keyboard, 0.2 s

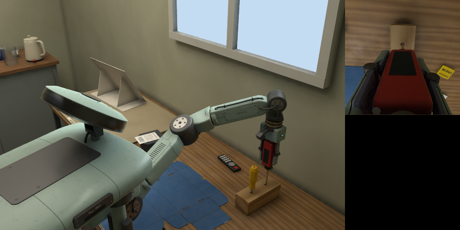R 361 776 1129, -1 100 0, 59 0 -80, 41. Base. Camera 980, -1 45 89, 100 3 0

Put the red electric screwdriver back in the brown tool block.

> x10
